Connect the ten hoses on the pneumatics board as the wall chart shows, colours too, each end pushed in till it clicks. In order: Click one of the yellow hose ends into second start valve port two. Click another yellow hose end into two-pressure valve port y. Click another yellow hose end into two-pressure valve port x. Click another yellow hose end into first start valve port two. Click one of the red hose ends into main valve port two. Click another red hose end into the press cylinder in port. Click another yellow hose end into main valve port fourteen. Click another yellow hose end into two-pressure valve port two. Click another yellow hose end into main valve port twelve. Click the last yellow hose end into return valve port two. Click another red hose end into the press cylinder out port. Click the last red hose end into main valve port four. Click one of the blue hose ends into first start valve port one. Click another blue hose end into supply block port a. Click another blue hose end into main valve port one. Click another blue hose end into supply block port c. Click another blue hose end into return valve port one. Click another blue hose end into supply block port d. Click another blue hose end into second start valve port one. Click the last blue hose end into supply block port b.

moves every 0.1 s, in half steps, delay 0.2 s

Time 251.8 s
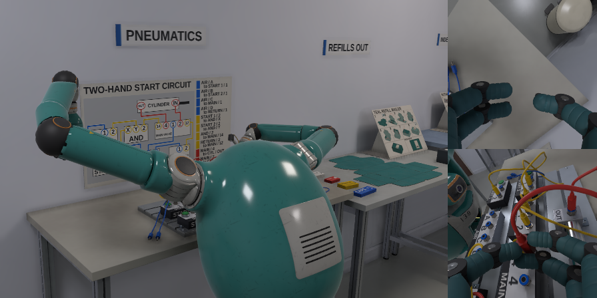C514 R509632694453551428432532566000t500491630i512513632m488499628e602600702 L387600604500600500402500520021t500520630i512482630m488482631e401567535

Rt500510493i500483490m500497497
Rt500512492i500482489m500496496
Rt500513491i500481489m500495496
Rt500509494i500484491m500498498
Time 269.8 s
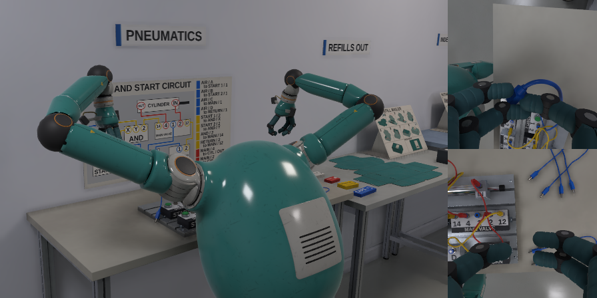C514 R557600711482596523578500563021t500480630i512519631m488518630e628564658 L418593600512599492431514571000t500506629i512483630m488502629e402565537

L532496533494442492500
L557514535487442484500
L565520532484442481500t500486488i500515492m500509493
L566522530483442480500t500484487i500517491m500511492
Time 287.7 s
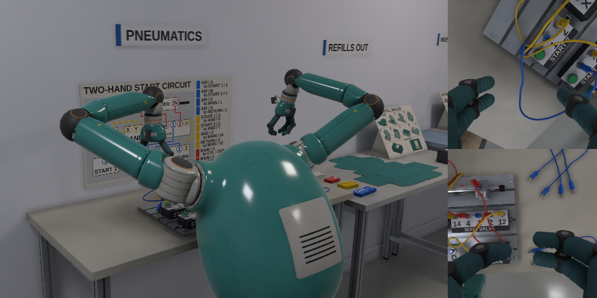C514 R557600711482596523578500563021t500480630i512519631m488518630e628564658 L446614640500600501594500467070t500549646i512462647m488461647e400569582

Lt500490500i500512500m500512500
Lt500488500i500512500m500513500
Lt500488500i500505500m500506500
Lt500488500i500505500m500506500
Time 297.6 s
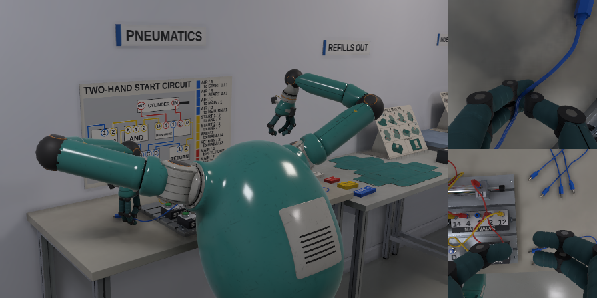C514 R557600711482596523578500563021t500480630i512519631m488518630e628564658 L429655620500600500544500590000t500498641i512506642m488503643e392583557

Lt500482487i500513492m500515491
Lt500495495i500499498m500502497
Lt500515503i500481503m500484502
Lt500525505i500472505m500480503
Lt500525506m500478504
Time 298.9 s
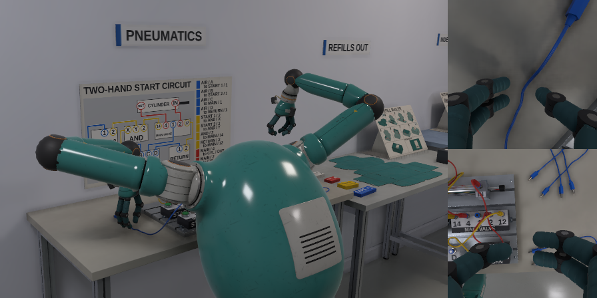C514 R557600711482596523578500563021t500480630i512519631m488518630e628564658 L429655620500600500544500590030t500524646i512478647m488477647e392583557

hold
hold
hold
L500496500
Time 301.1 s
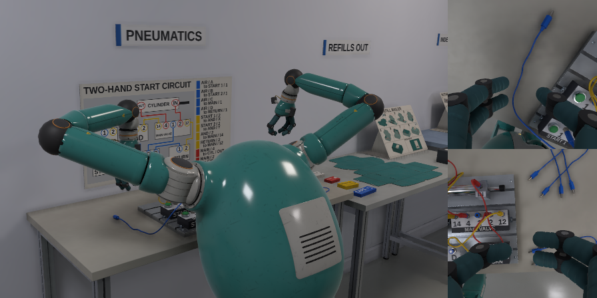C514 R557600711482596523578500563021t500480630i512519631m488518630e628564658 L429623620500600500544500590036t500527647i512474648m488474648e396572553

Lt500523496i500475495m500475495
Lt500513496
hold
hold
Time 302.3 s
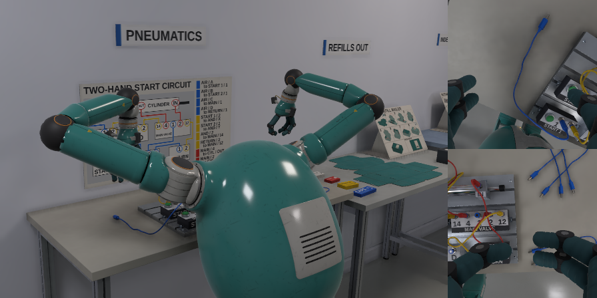C514 R557600711482596523578500563021t500480630i512519631m488518630e628564658 L429614620500600500544500590105t500562646i512439647m488441647e397569554

Lt500493500i500511498m500512494
Lt500492500i500511493m500512489 B500499500
Lt500491500i500513488m500513486 B498496500
Lt500491496i500512486m500511489 B495492500
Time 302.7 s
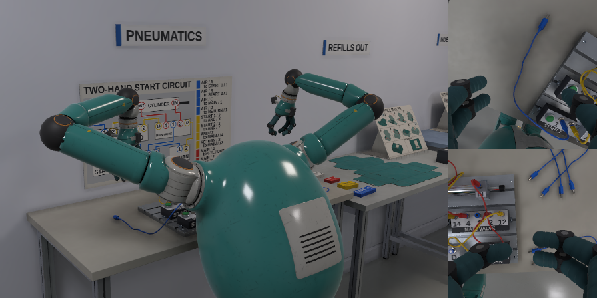C514 R557600711482596523578500563021t500480630i512519631m488518630e628564658 L429614620500600500544500590083t500554646i512453646m488457645e397569554

Lt500491493i500511490m500510494 B491487500
Lt500491490i500510496m500509499 B487482500
Lt500488487i500510499m500505500 B485477500
Lt500489490i500505500m500505500 B483473501
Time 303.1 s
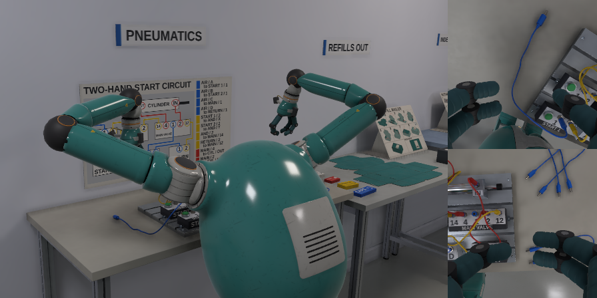C514 R560600712482596523578500563021t500480630i512519631m488518630e632564659 L431614621500600500544500590058t500544644i512468633m488471631e400569554

Lt500492495i500505500m500505500 B480470501
Lt500494499i500504500 B478468500
Lt500495500 B477465500
Lt500492500 B476464500
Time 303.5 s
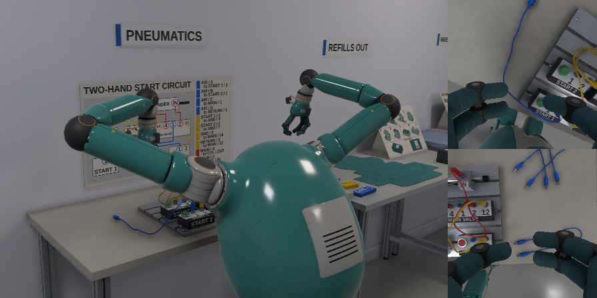C514 R574600713482596523578500563021t500480630i512519631m488518630e645564660 L446614622500600500544500590034t500529630i512478631m488479631e414569555

Lt500496499i500501499m500502499 B476463501
Lt500499500i500501500m500501500 B476463501
Lt500499499i500502499m500502499 B477464500
Lt500494497i500505498m500505498 B477466500
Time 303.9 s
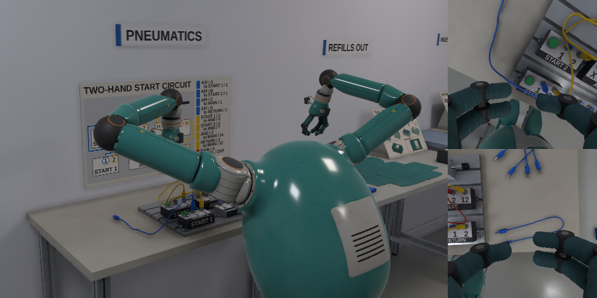C514 R593600715482596523578500563021t500480630i512519631m488518630e663564662 L464614623500600500544500590024t500522630i512481631m488481631e432569557

Lt500498500i500499500m500499500 B479468500
Lt500499501i500498501 B480470501
B483474501
B485478500
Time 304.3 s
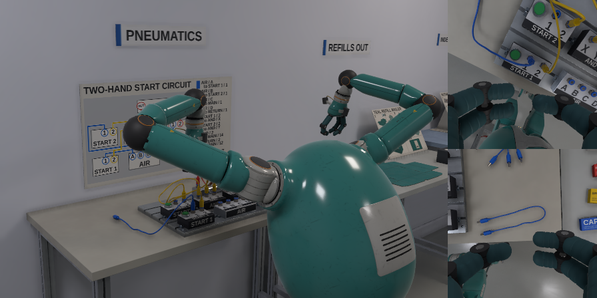C514 R611600716482596523578500563021t500480630i512519631m488518630e681564664 L482614625500600500544500590017t500519628i512484629m488485629e450569559

B488482500
B491487500
B495492500
hold
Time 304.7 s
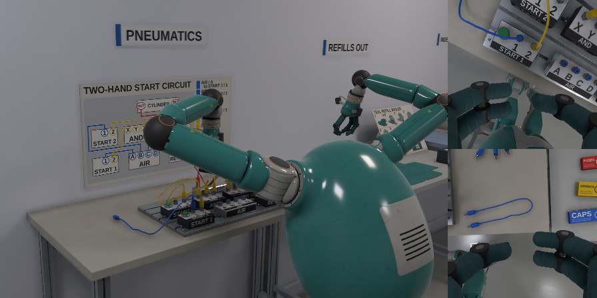C514 R623600718482596523578500563021t500480630i512519631m488518630e693564665 L495614626500600500543500590021t500519629i512481631m488482630e462569560

hold
hold
hold
hold
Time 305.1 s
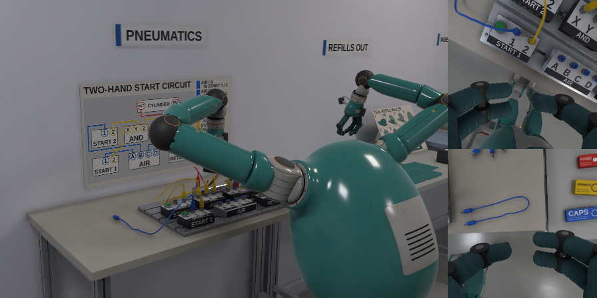C514 R625600718482596523578500563021t500480630i512519631m488518630e696564665 L497614626500600500543500590021t500519629i512481631m488482630e465569560

hold
hold
hold
L482500503502494501500
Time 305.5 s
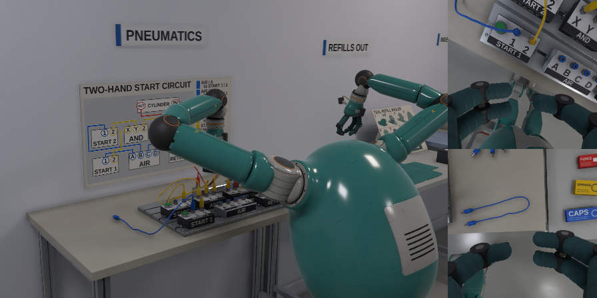C514 R625600718482596523578500563021t500480630i512519631m488518630e696564665 L497614626500600500543500590021t500519629i512481631m488482630e464569560

L464502506503486503500
L456504505505474504500
L456504505506462505500
L452504507508452506500
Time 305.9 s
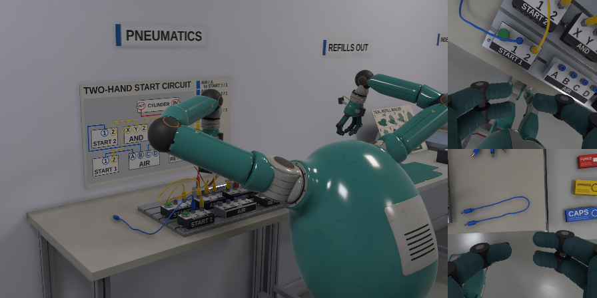C514 R625600718482596523578500563021t500480630i512519631m488518630e696564665 L492614627499600501537499593021t500519629i512481631m488482630e464570559

L445504509510446506500
L443506509513444506500
L441508508513442506500
L438508508516440506500
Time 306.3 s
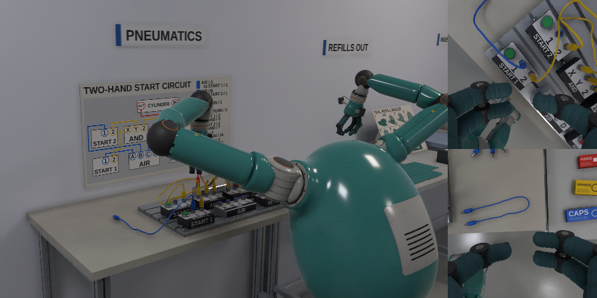C514 R625600718482596523578500563021t500480630i512519631m488518630e696564665 L481615629494600507501493600021t500519629i512481631m488482630e464571555

L438510508517440504500e504502477
L440510509519442503500
L441510510519442503500
L440512509518442500500
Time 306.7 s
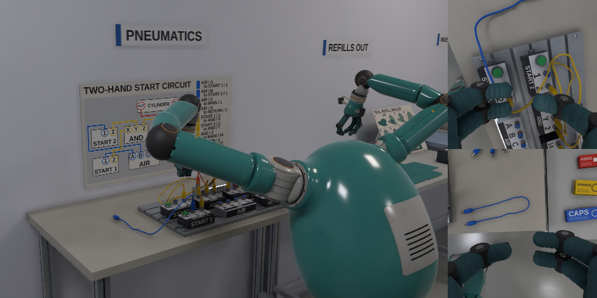C514 R625600718482596523578500563021t500480630i512519631m488518630e696564665 L469617631487598513463483591021t500519629i512481631m488482630e464573550

L441514508520442498500
L441514508523442498500
L441514508524444497500
L439516506524444497500
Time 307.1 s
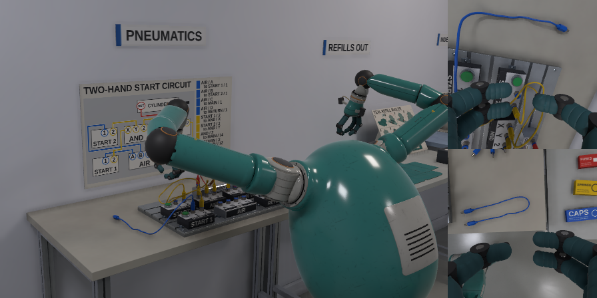C514 R625600718482596523578500563021t500480630i512519631m488518630e696564665 L454619634479596521425471559021t500519629i512481631m488482630e464575547

L441518508525444495500
L443520509526444494500
L443522509528444495500
L442524506529446493500
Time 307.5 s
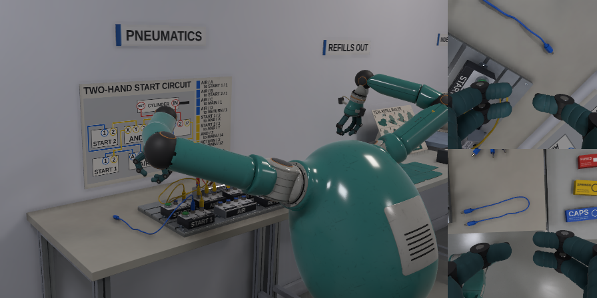C514 R625600718482596523578500563021t500480630i512519631m488518630e696564665 L441623636473592528407467517021t500519629i512481631m488482630e464577545

L444526507529446491500e500506494
L444528507529446491500e498506499
L448530508532448490500e498506499
L451536505533450489500
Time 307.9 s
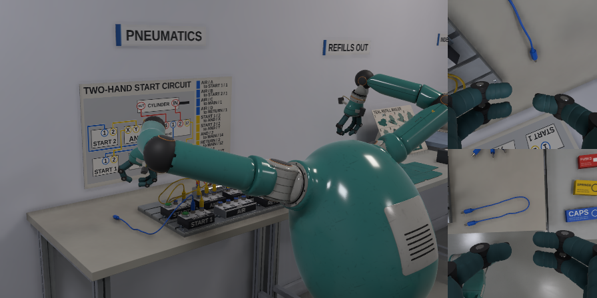C514 R625600718482596523578500563021t500480630i512519631m488518630e696564665 L428628638466587535408475471021t500519629i512481631m488482630e464579544

L452538507534450487500
L458544506533452486500
L465544504532454488500
L472544502529460488500
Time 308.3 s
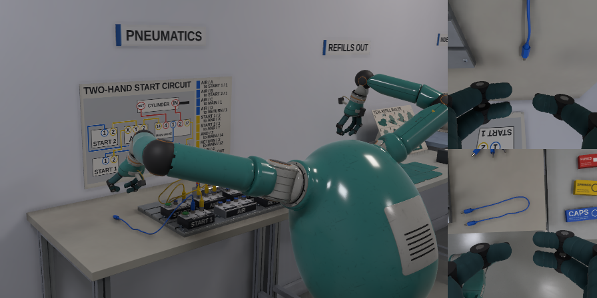C514 R625600718482596523578500563021t500480630i512519631m488518630e696564665 L417636640460582541424495435021t500519629i512481631m488482630e463581544

L477544502525466490500
L486546501516478493500
L492546501511488496500
L497528500
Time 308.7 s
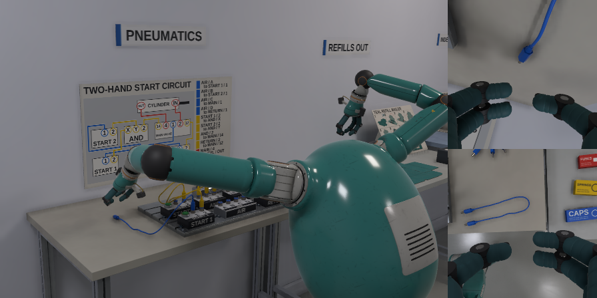C514 R625600718482596523578500563021t500480630i512519631m488518630e696564665 L412644640455578544444514419021t500519629i512481631m488482630e462585545

L500510500
L500500500
hold
L500504500500502500500
L500522506498508499500
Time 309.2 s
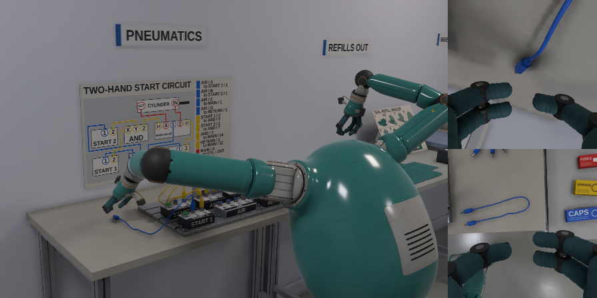C514 R625600718482596523578500563021t500480630i512519631m488518630e696564665 L411651641454576546448519417021t500519629i512481631m488482630e461587545

L501542511497512500500
L501542508499510502500
L500532503
L500522500
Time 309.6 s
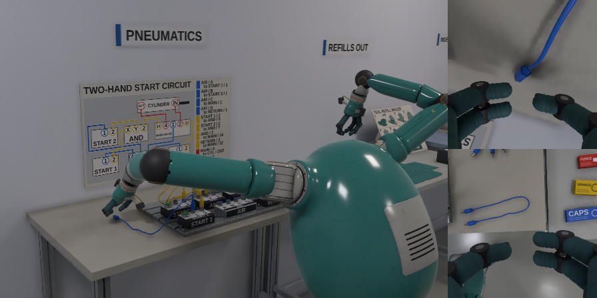C514 R625600718482596523578500563021t500480630i512519631m488518630e696564665 L411655642457577547444518419021t500519629i512481631m488482630e461588547

L500516500
L500508500
hold
hold
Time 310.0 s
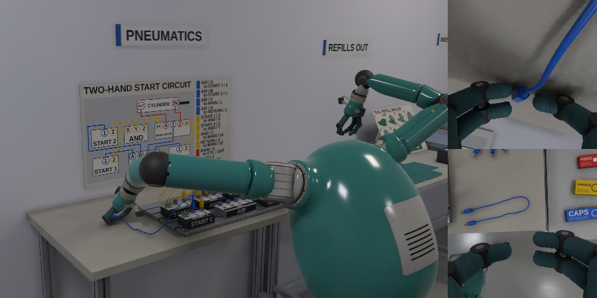C514 R625600718482596523578500563021t500480630i512519631m488518630e696564665 L411661642457576548443518420021t500519629i512481631m488482630e460590548

Lt500495500i500505500m500505500
hold
Lt500495500m500505500
Lt500497500i500505500m500505500
Lt500497500i500505500m500505500
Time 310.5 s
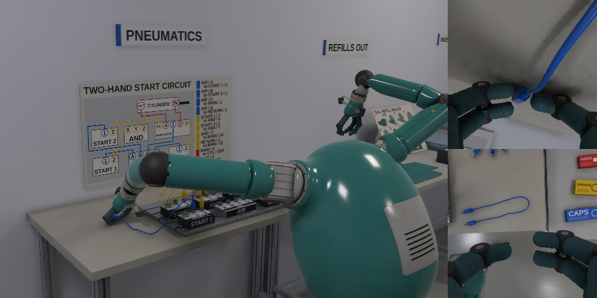C514 R625600718482596523578500563021t500480630i512519631m488518630e696564665 L411661642457576548443518420015t500516629i512484630m488485630e460590548

Lt500497500m500505500
Lt500502500i500499500m500505500
Lm500505500
Lt500500499i500501500m500499500
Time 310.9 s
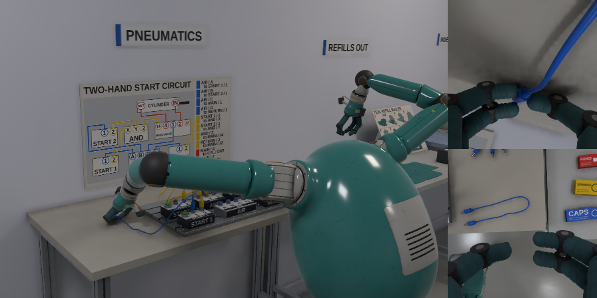C514 R625600718482596523578500563021t500480630i512519631m488518630e696564665 L411661642457576548443518420008t500513630i512487631m488490630e460590548

Lt500491495i500507497m500504497
Lt500484490i500513494m500509493
Lt500482487i500516491m500513491
Lt500484489m500510494
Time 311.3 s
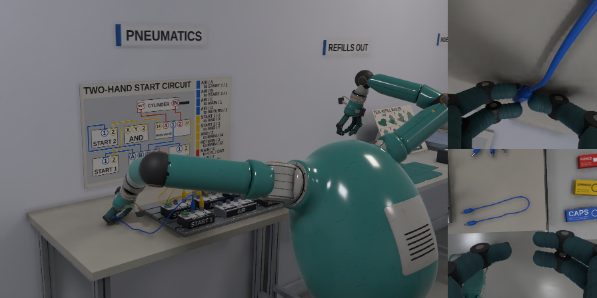C514 R625600718482596523578500563021t500480630i512519631m488518630e696564665 L411661642457576548443518420005t500513629i512487630m488493630e460590548

Lt500484489i500518490
Li500519490m500507496
Lt500484489m500507496
Li500520489
